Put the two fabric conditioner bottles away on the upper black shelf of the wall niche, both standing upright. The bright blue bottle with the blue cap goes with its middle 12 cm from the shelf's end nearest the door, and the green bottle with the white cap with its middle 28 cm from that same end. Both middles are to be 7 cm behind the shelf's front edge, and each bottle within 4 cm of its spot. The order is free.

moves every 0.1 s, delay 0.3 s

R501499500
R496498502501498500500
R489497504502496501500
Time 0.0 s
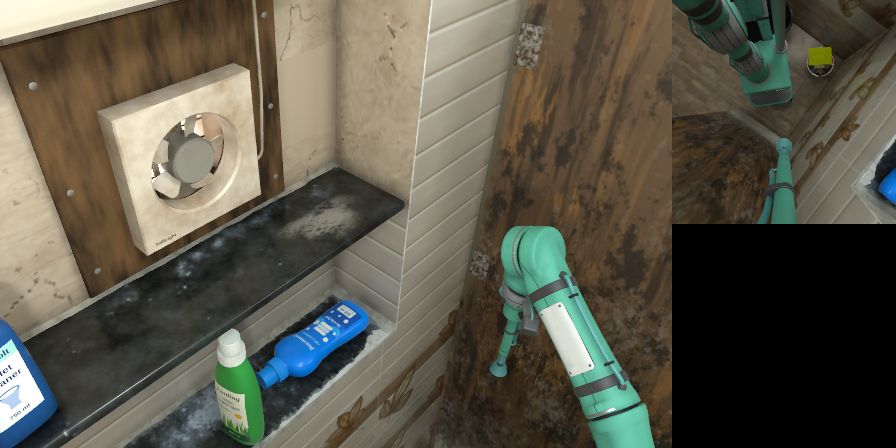C539 R582728420500600500400500497040e612703345

R480496508504493502500
R472495511506490503500
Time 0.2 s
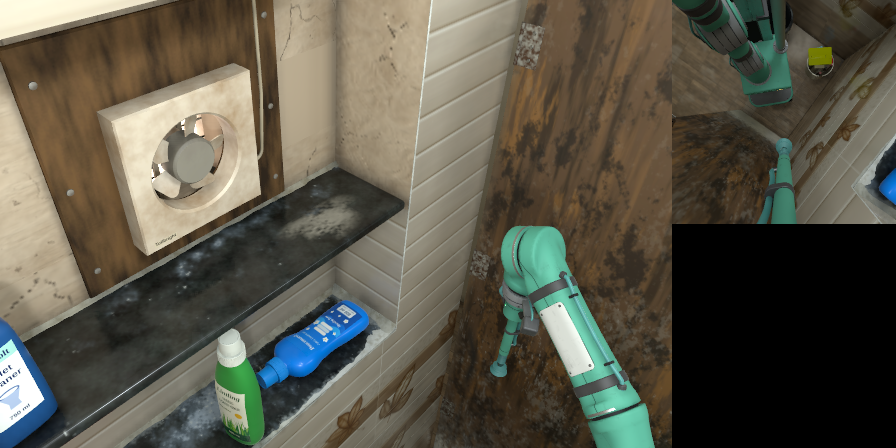C539 R582727420500600500400500497040e612703345

R464493513508488504500
R458492515509487504500
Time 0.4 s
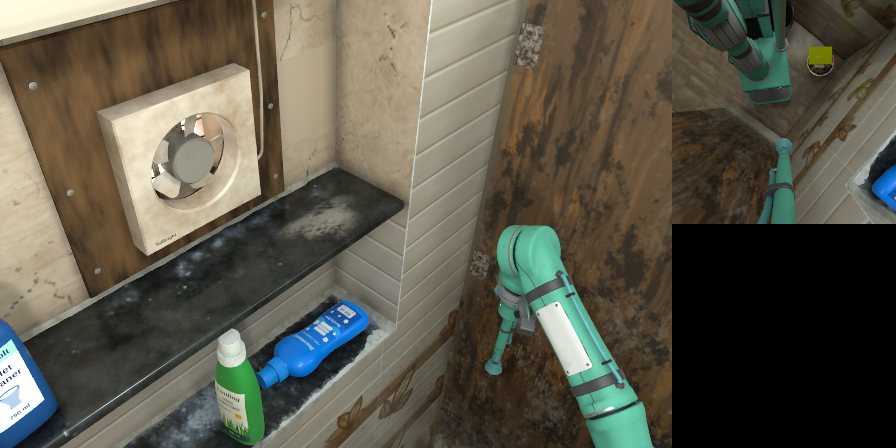C539 R578727421499600502400499493040e612703346

R453492517509486505500
R451493517509485505500
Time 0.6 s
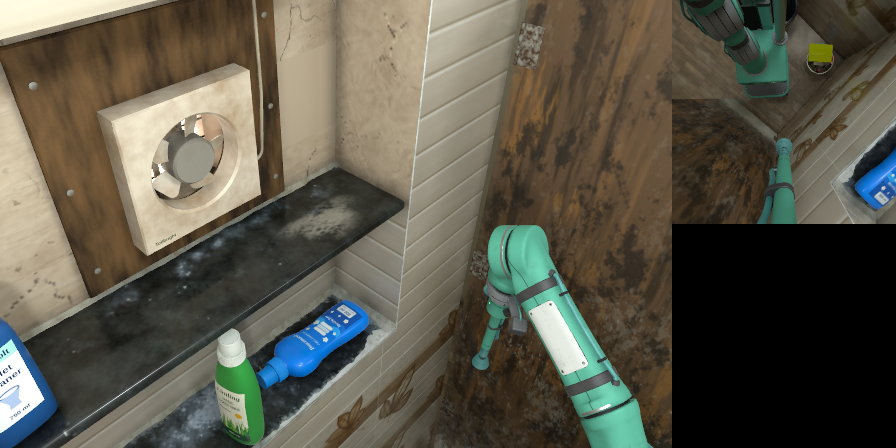C539 R571726424497600507401498484040e611703347

R451493516510485506500
R451493516510486506500
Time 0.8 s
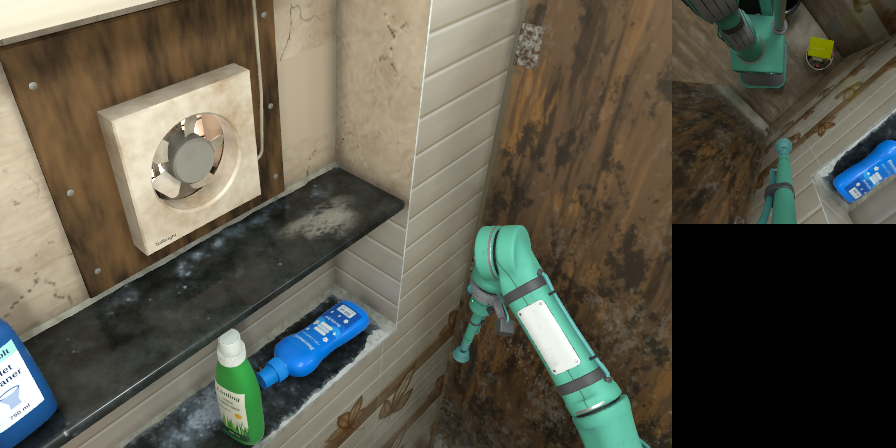C539 R561724427493599514403497474040e609703349

R452494516510486506500
R451496517510487506500
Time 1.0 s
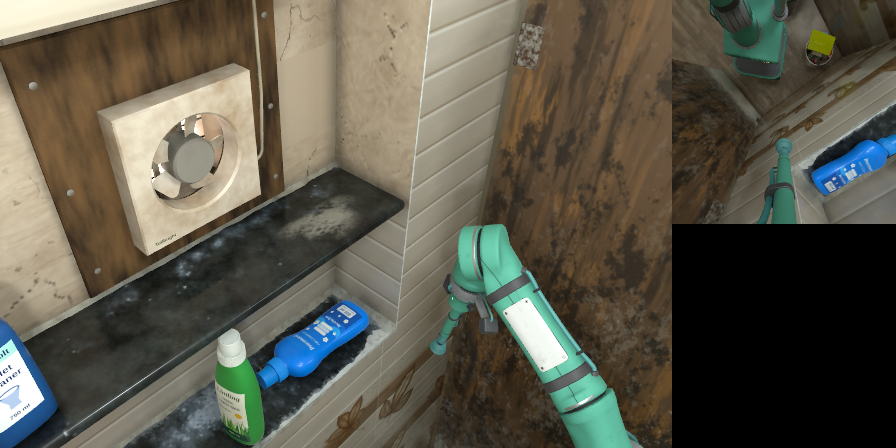C539 R550723431488597519407496463040e606704353

R451495517509487506500
R451496517509487506500
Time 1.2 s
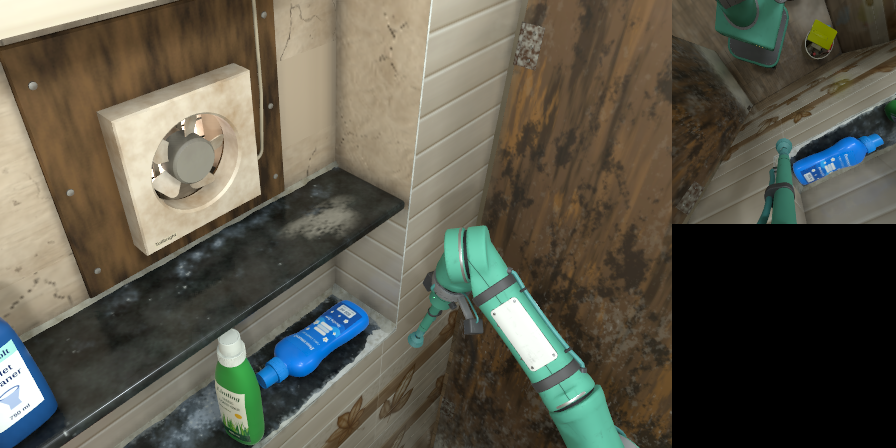C539 R539722435482595525412496453040e604704355

R454499517508489505500
R460501517507491504500
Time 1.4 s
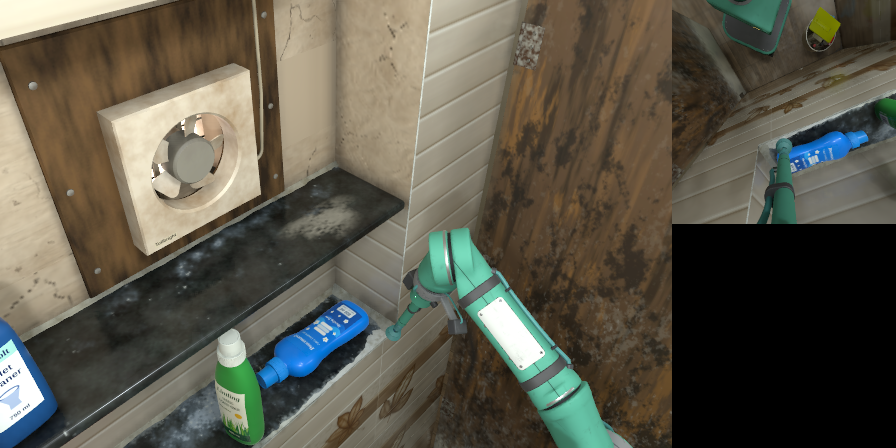C539 R528721438476593529417496444040e601705357

R468504516505493503500
R479507512
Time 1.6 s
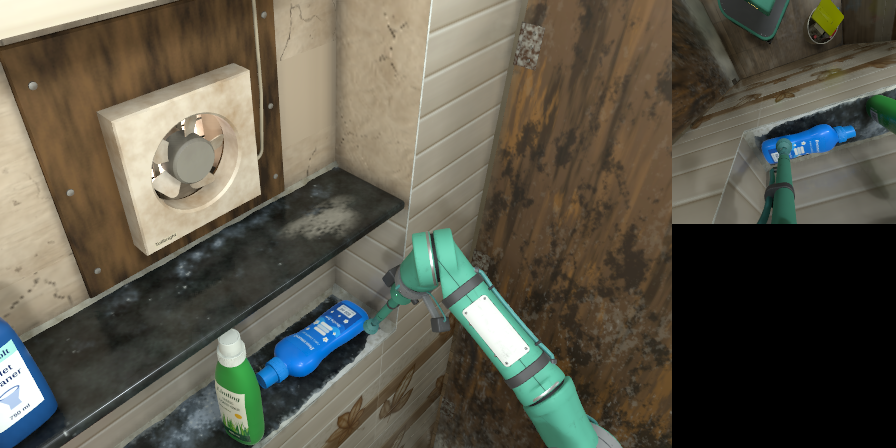C539 R517720442470590532423497436040e597706360

R490507508501498501500
R497503503501499501500
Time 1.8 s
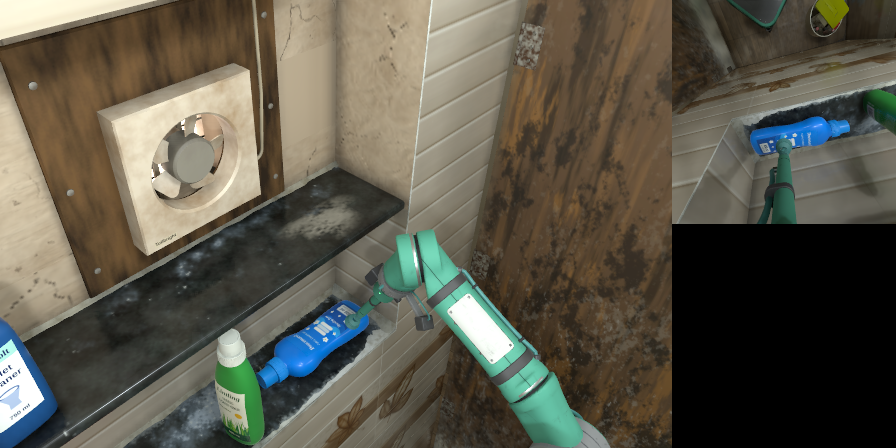C539 R508721446466588534427499431040e593707363

hold
hold
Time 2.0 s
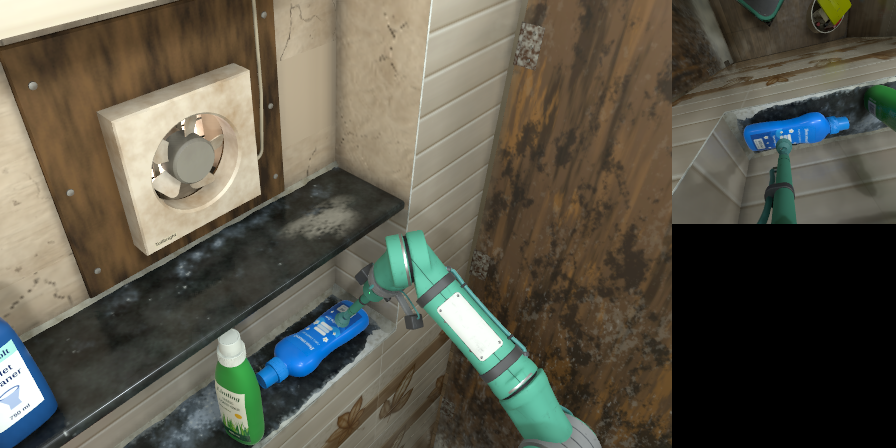C539 R504723448465587534429499430040e590708366

hold
hold
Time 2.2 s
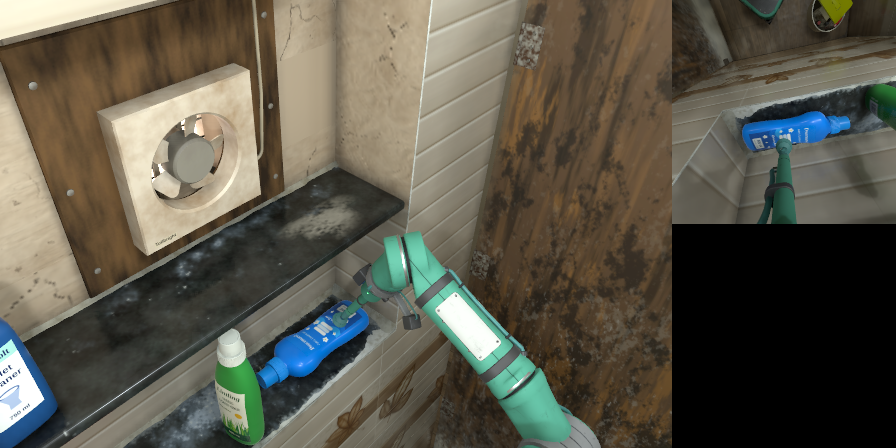C539 R504724449464587535429499430040e590708366

R502498500
hold
R502498500
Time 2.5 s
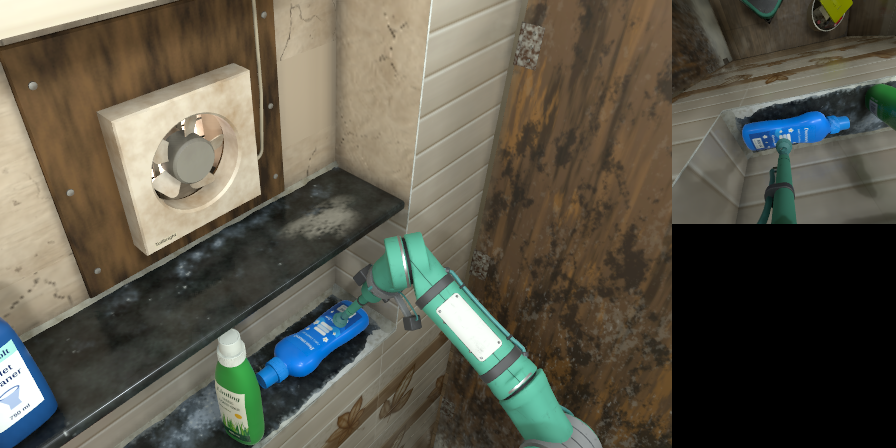C539 R504724448464587535429499430040e590708365

hold
hold
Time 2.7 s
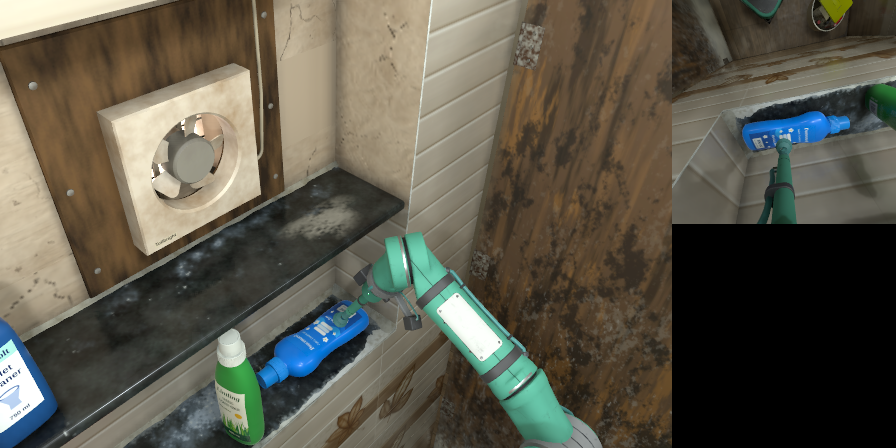C539 R504724448464587535429499430040e591708365

R501500500500500500460
R499508502
R496516506
R493523509
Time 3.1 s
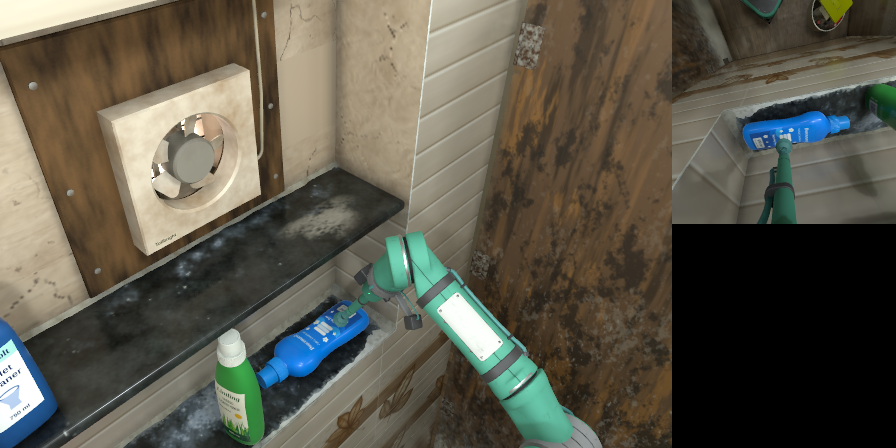C539 R504723448464587535429499430040e591708365

R492527510
R492523509
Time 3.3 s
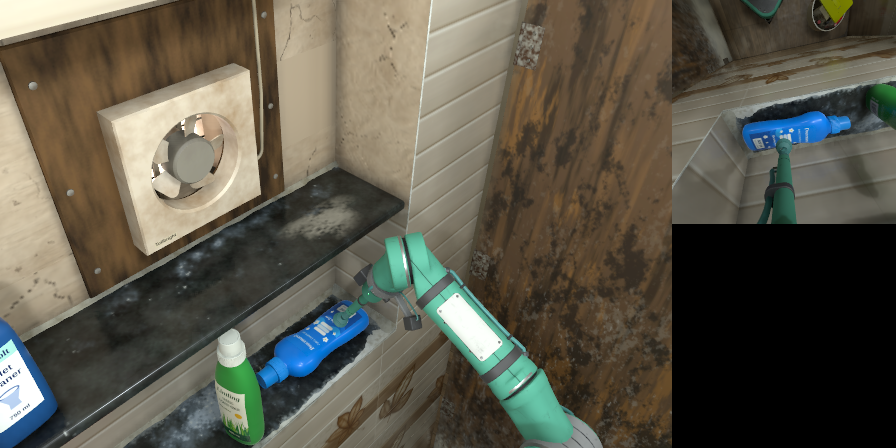C539 R504725449464587535429499430040e591708365

R494517507
R496513505
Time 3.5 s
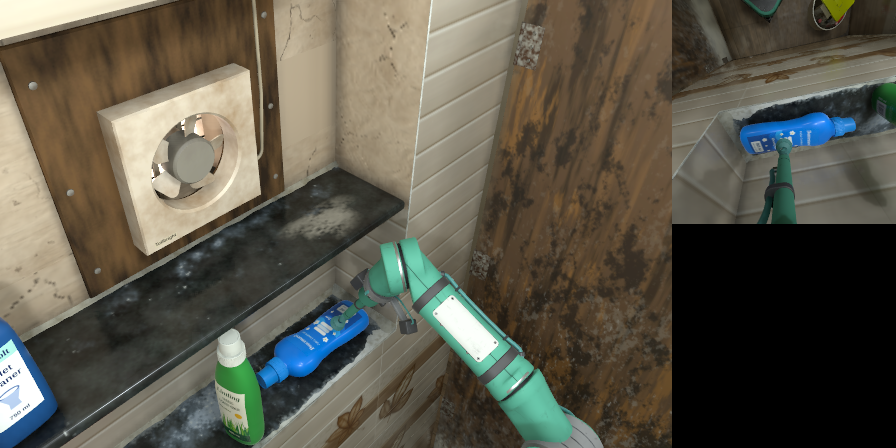C539 R502730451464587535429499430000e591708365

R497509504
R498507503
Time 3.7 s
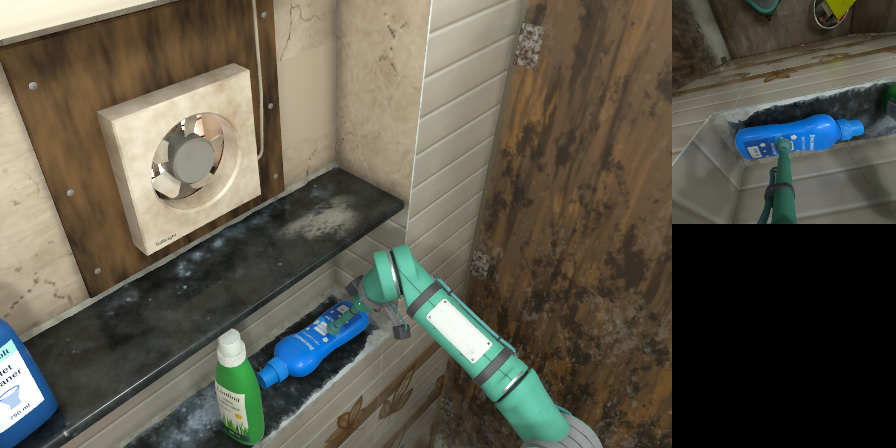C539 R500736453464587535429499430000e591708365

R499506503
R500504501
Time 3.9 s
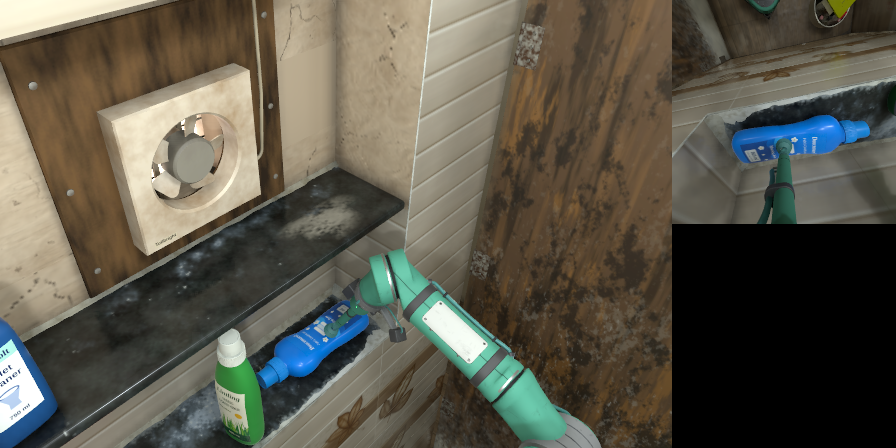C539 R499739454464587535429499430000e590709366

R502502500
R502500499
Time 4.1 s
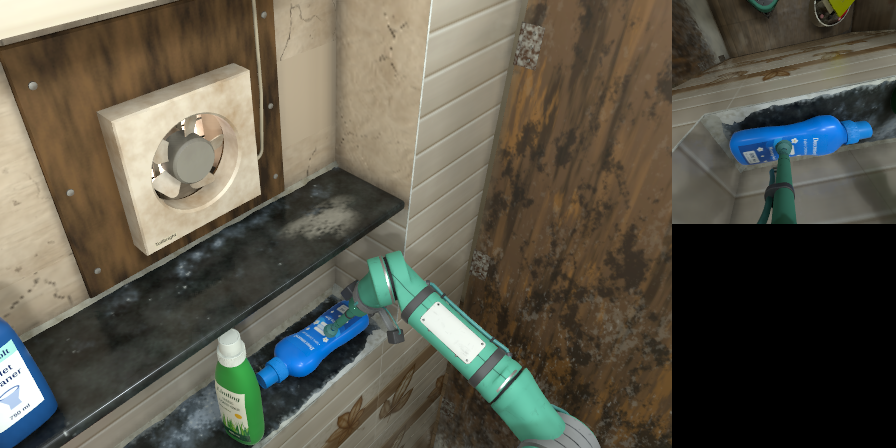C539 R498740455464587535429499430000e590709366

R502499499
R503499499
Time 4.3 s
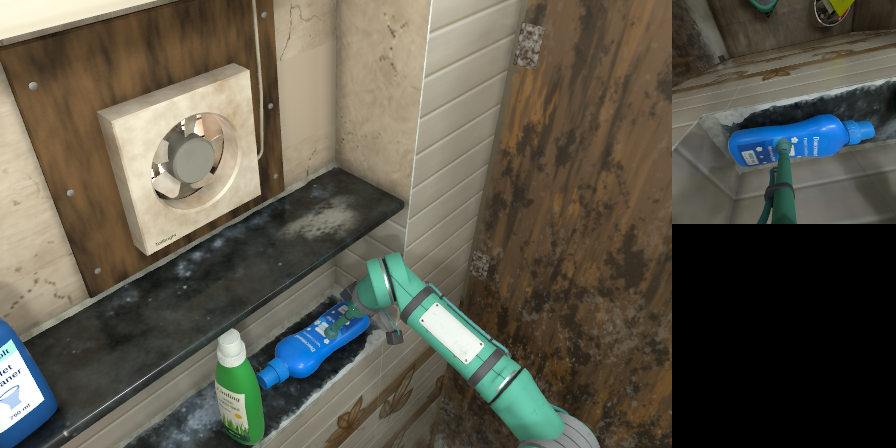C539 R498741455464587535429499430000e590709366

R503499499
R502497499
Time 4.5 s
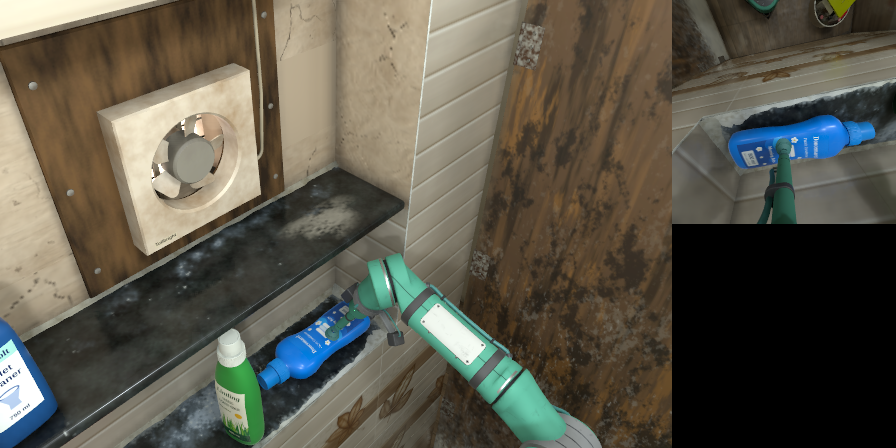C539 R498742454464587535429499430000e590709366

R502494498
R504489497
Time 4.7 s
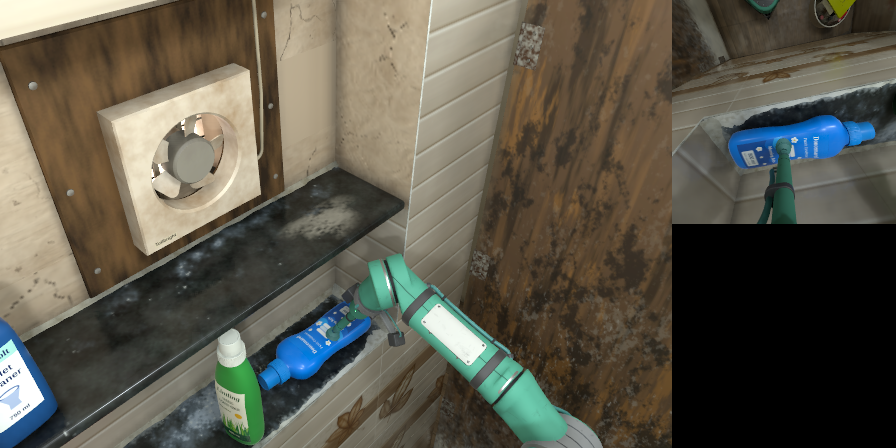C539 R499742454464587534429499430000e591709365

R506484495
R506482495
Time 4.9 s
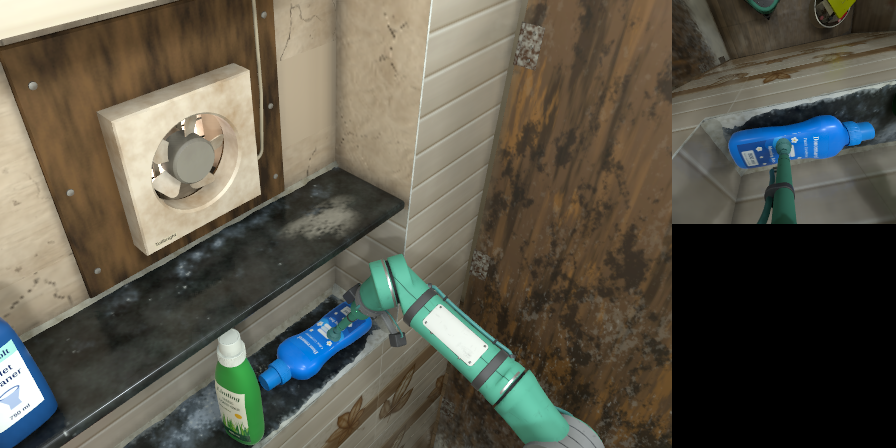C539 R499742454464587534429499430000e591709365

R505482495
R503488498500500501500
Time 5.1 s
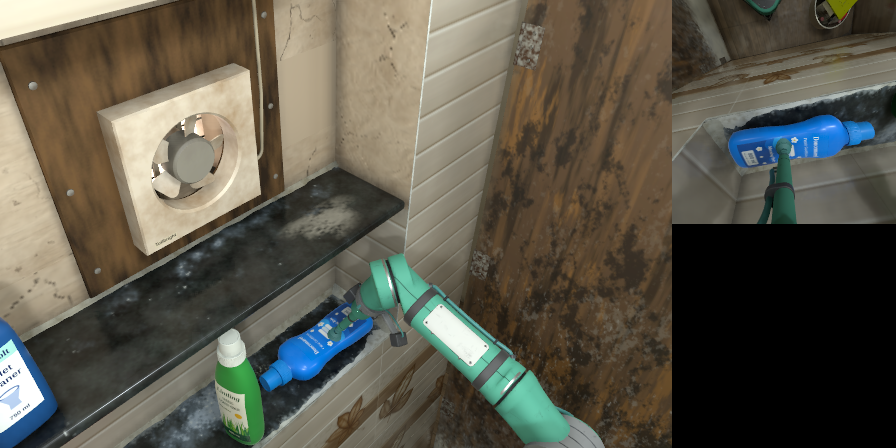C539 R500741453465587534429499430000e591708365

hold
hold
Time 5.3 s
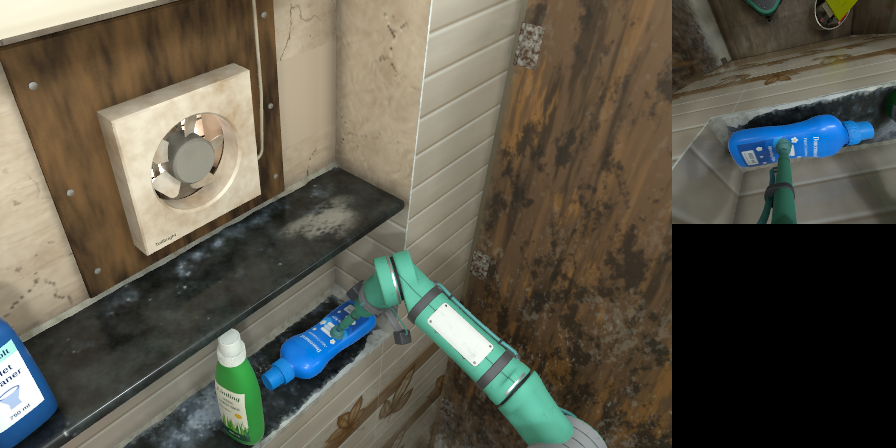C539 R501737452465587534429499430000e592708364

hold
R501497500
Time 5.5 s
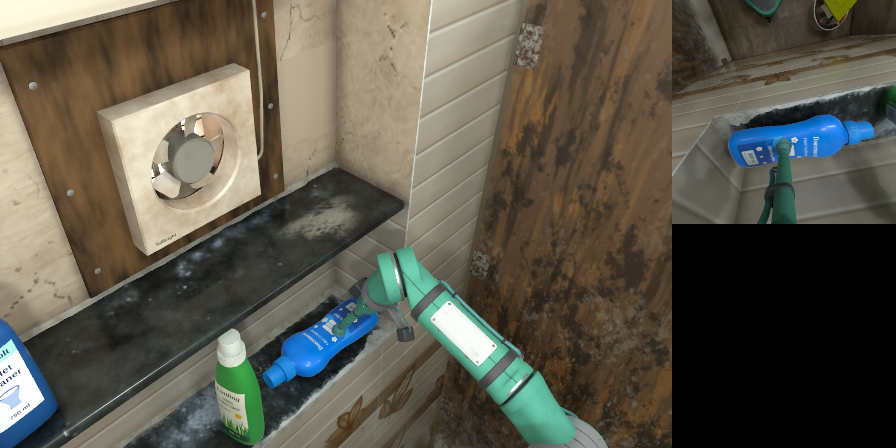C539 R502735451464587534429499430000e592708364

hold
hold
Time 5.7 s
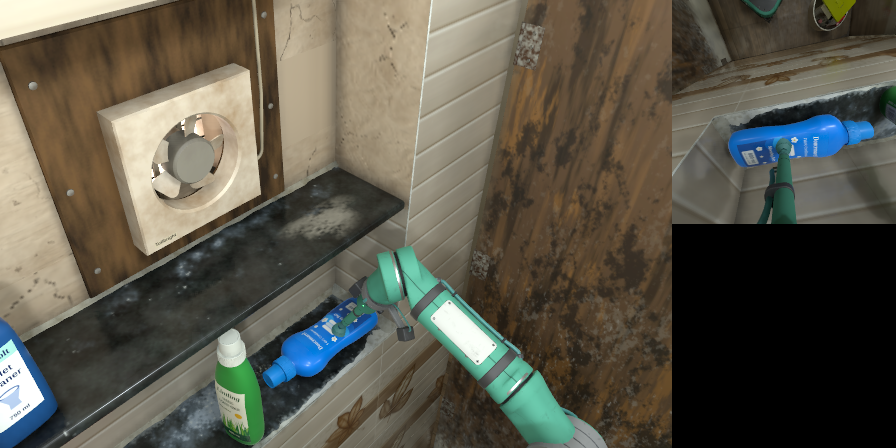C539 R502735451464587534429499430000e592708364

R499498501
hold
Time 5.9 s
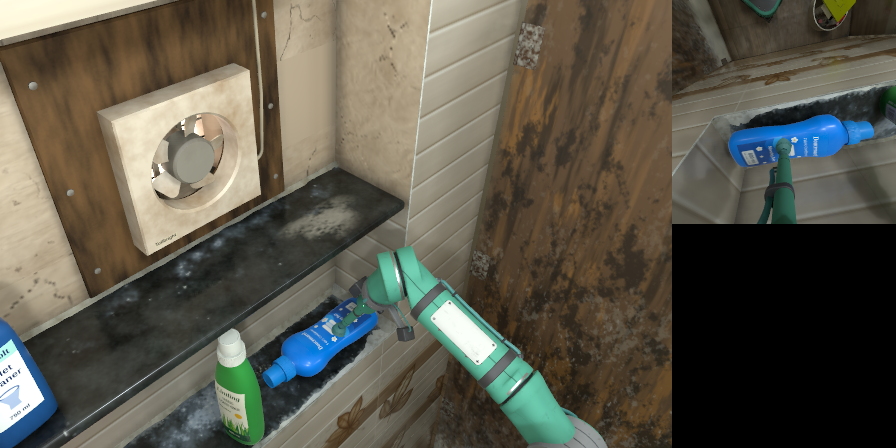C539 R502735451464587534429499430000e592708364

hold
hold
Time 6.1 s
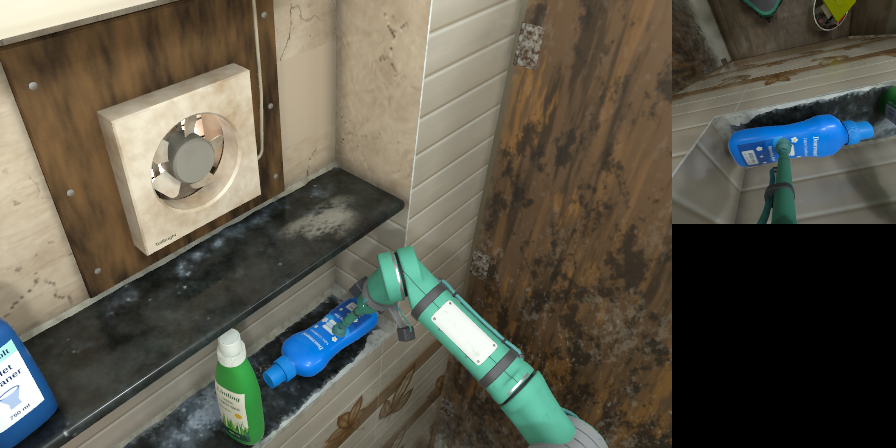C539 R502735451464587534429499430000e592708364

R506493495500500502500
R513487489500500504500
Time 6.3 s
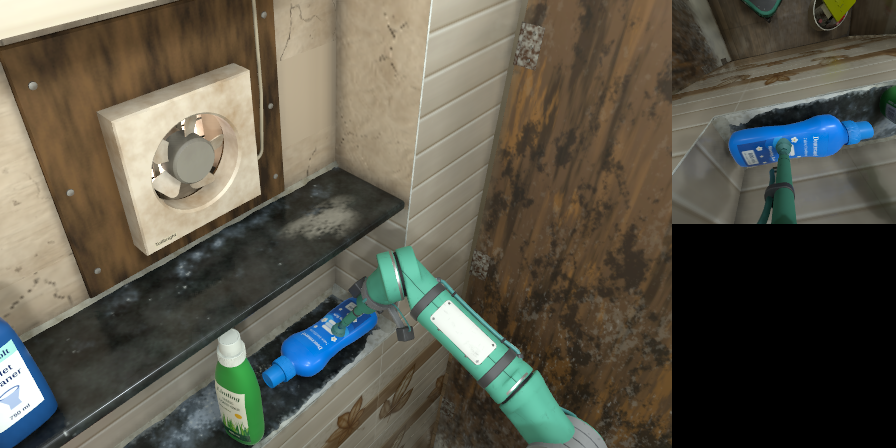C539 R502735451464587534429499430000e592708364

R519477484500501507500
R522470481498502509500
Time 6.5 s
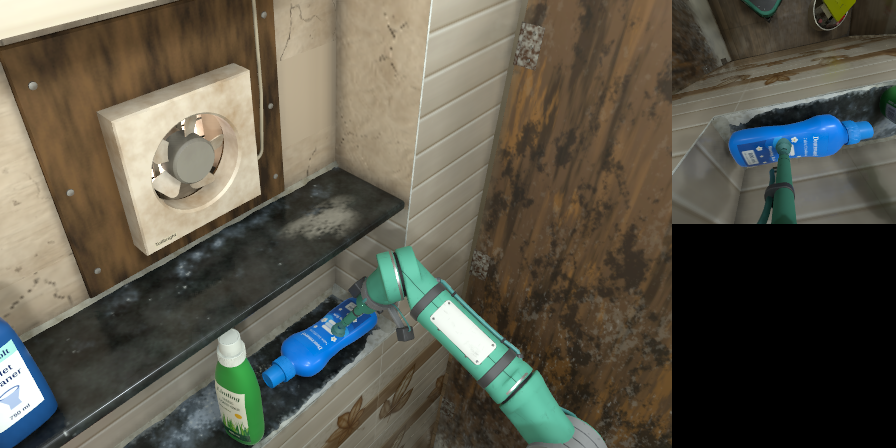C539 R502735451464587534429499430000e592708364

R524464479497502511500
R524460480497503513500
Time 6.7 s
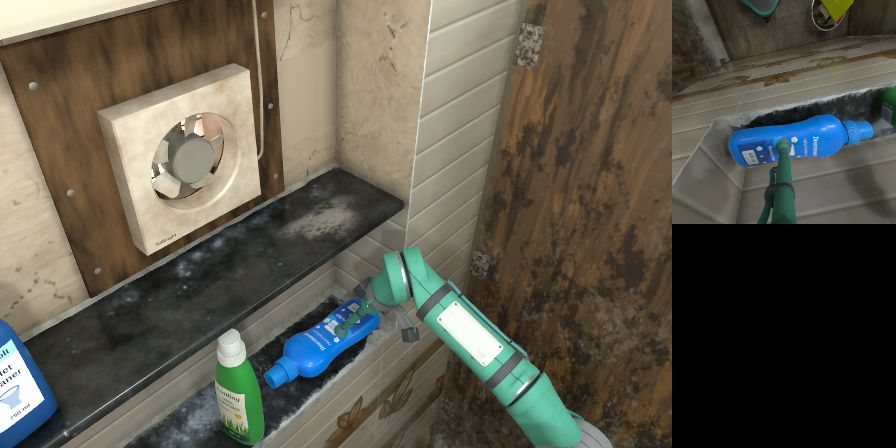C539 R504733449462586534429497430000e595707361

R524456480498504514500
R523455480498504514500
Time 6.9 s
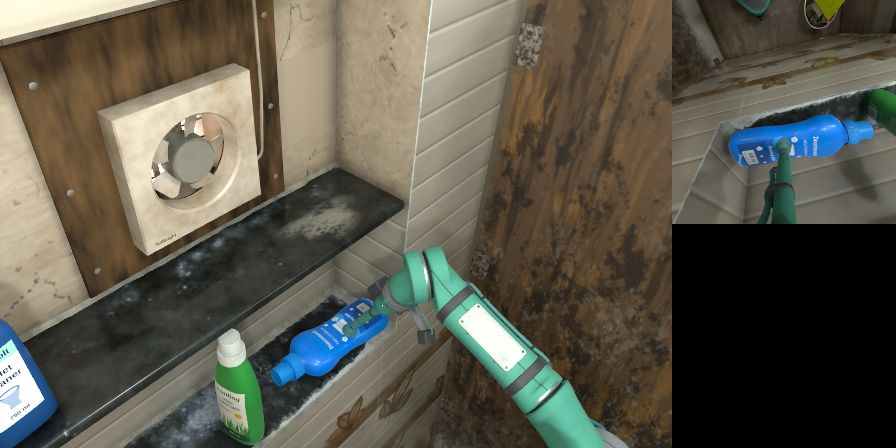C539 R509727445457584533429491431000e601705356

R521455482497503515500
R519455484497504515500
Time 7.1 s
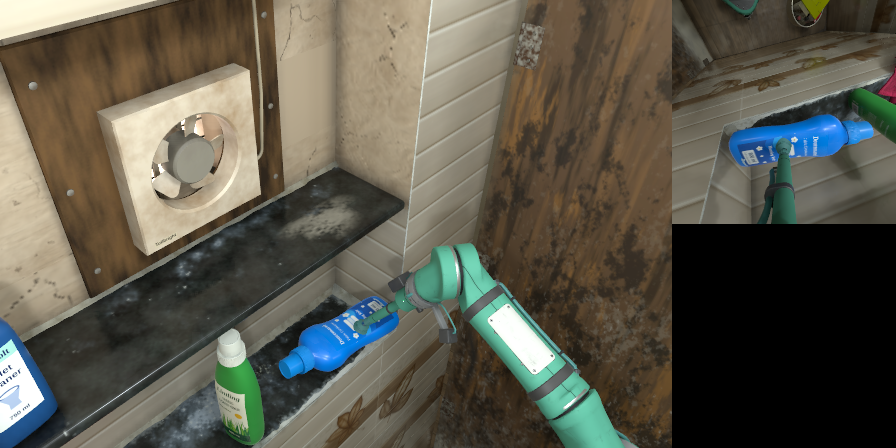C539 R515718440449580532429482432000e607704351

R518453486497505516500
R516451487497505516500
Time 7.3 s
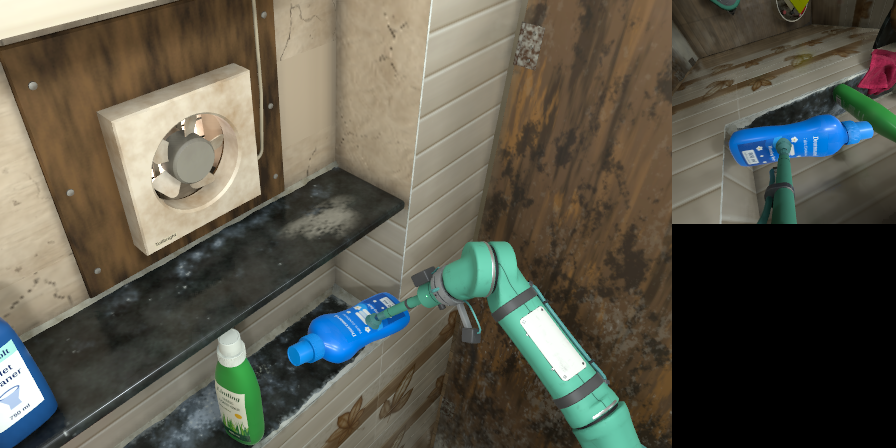C539 R520709435442575532429473435000e611704346

R514451490497505516500
R511452492497505516500
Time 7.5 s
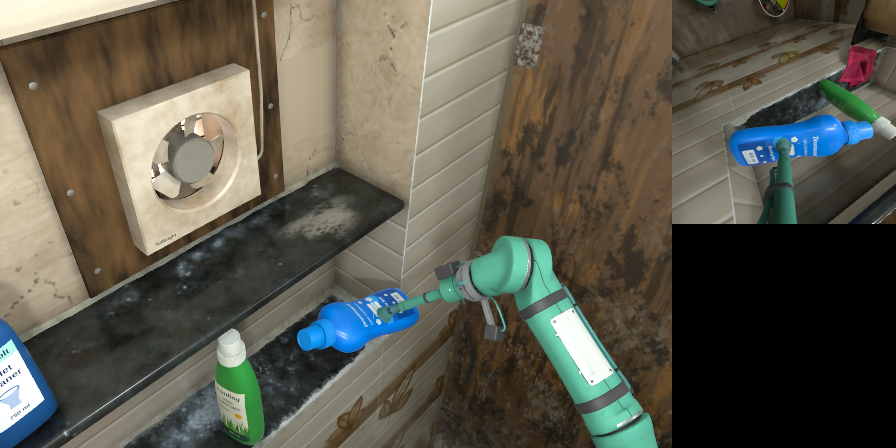C539 R524699432434568531432462438000e614704341

R508452494497505517500
R506452496497506517500
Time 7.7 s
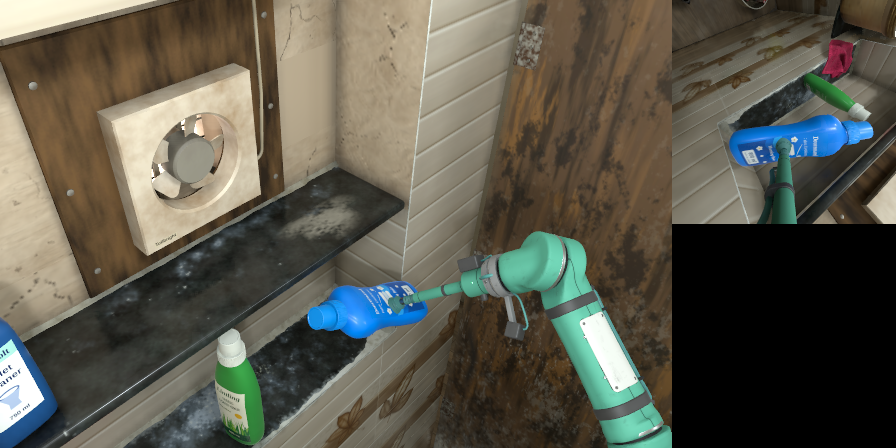C539 R528691429428562532434455440000e615704338

R504454499496506516500
R502454501496506516500
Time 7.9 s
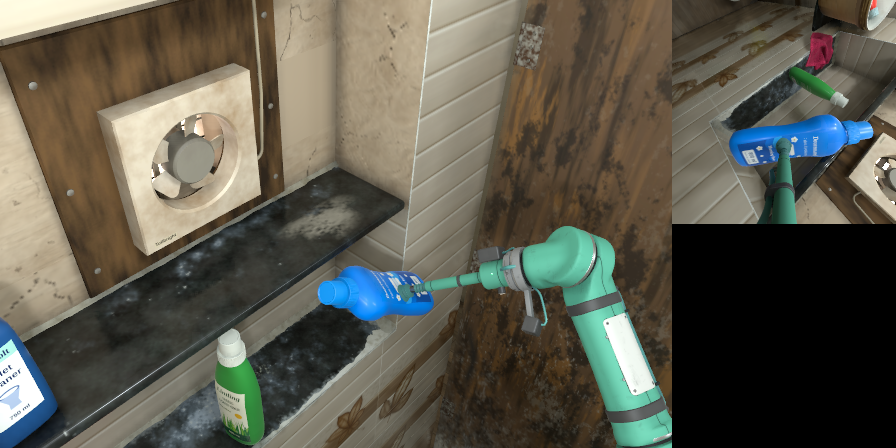C539 R531678426421552533439443445000e615704336

R500456504496507517500
R498458505496507517500
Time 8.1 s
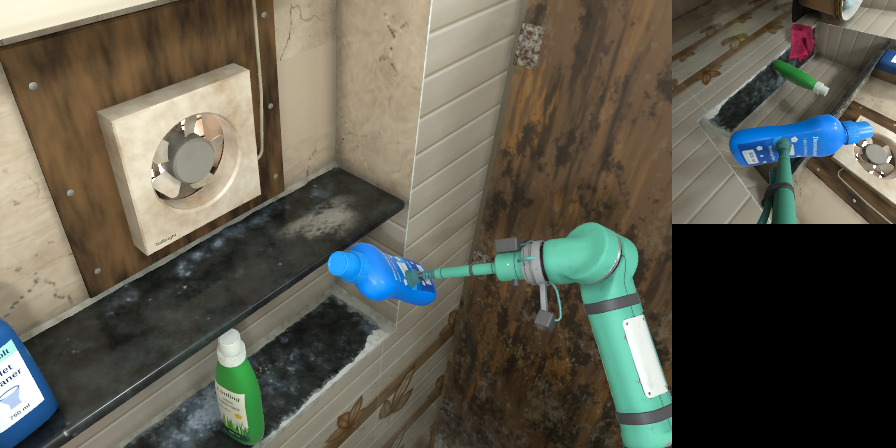C539 R533668425416543534445434449000e615704335

R496460506496507517500
R494463509496507516500
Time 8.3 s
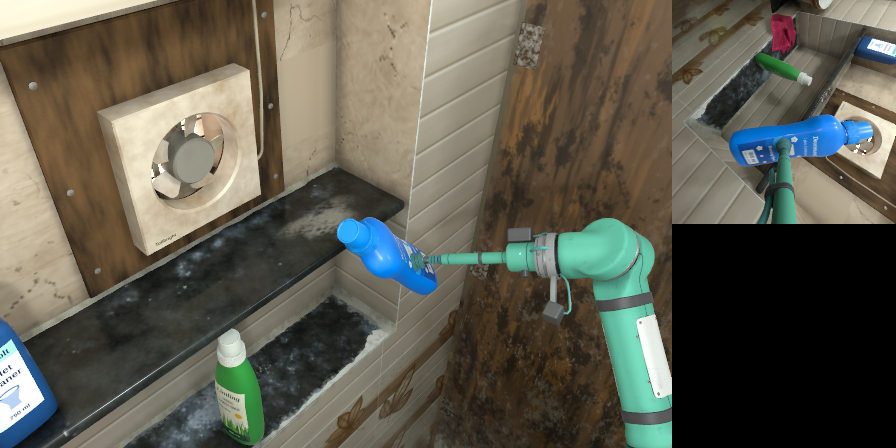C539 R534660425414537536450428453000e614704336

R492467510496508516500
R489470512496508516500
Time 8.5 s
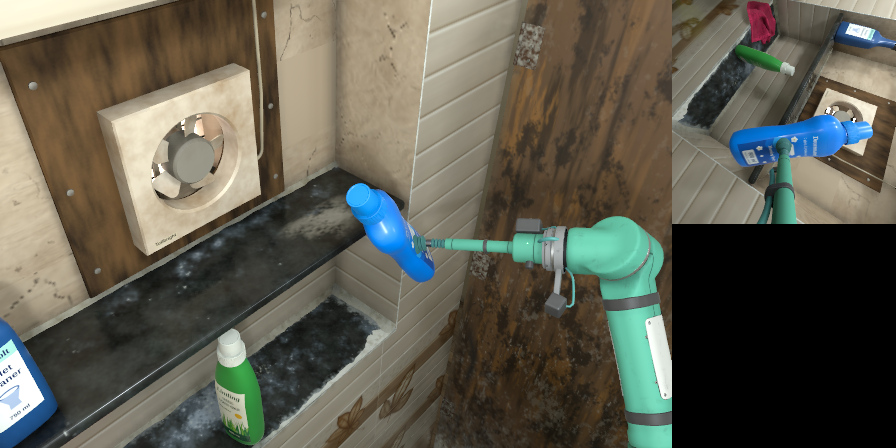C539 R534649426412525540459418459000e614704336

R486475515495508515500
R483480518494509514500
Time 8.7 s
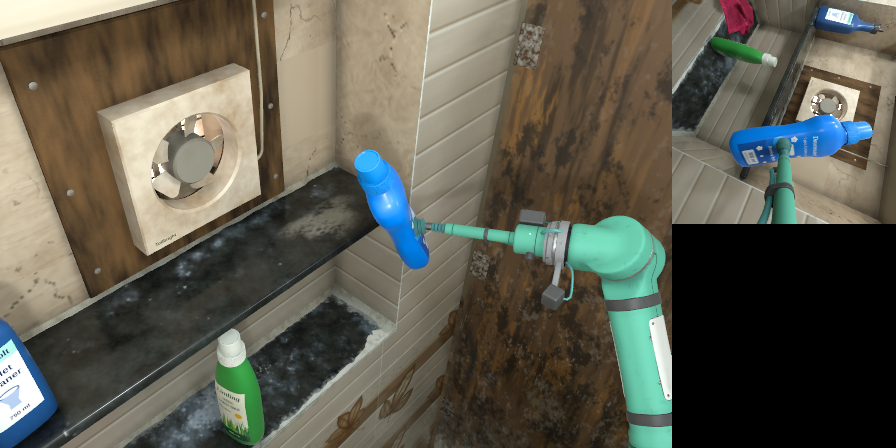C539 R533641428411516543467412465000e614704337

R478485523493510514500
R474489526492510513500
